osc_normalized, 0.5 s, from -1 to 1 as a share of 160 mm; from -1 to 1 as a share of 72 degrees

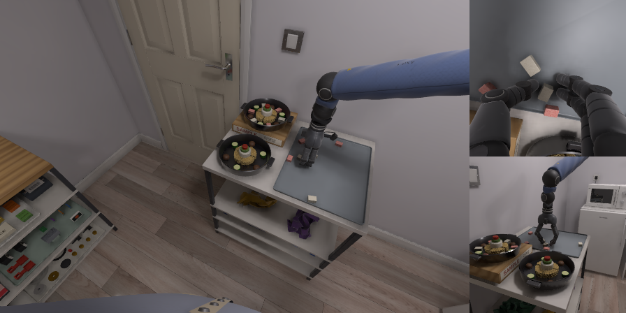R 829 -77 30, 0 0 -100, -100 -3 0, 33, tips 0 -29 177, 15 26 178, -15 29 179. Camera 133 21 739, 63 22 -75, 32 -95 0

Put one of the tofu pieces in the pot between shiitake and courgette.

[0.001, -0.002, 0.111, 0.000, 0.000, -0.004, 0.54, 0.000, 0.000, 0.000, 0.000, 0.000, 0.000, 0.000, -0.004, -0.006]
